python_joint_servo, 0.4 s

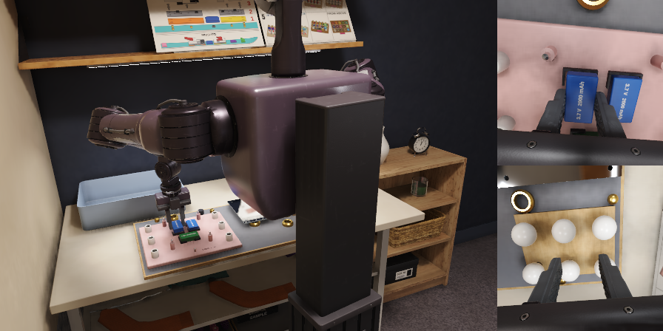R joints 101 47 -120 78 -69 12 39, 547 -342 921, 0 0 -100, 99 -13 0, 43. L joints 85 23 -114 73 -61 4 -46, 547 134 830, 2 -4 -100, -14 -99 3, 33. Torso joints 769. Base. Camera -625 459 1459, 83 -44 -34, -48 -88 -4
right.servo_j([1.755, 0.822, -2.096, 1.362, -1.211, 0.201, 0.679])
right.gripper.move(0.043)
left.servo_j([1.491, 0.403, -1.992, 1.272, -1.072, 0.065, -0.807])
left.gripper.move(0.033)
torso.move(0.769)
base.move(0.000, 0.000, 0.000)

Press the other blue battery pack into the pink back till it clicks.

left.servo_j([1.490, 0.405, -1.996, 1.275, -1.078, 0.063, -0.808])
left.gripper.move(0.023)
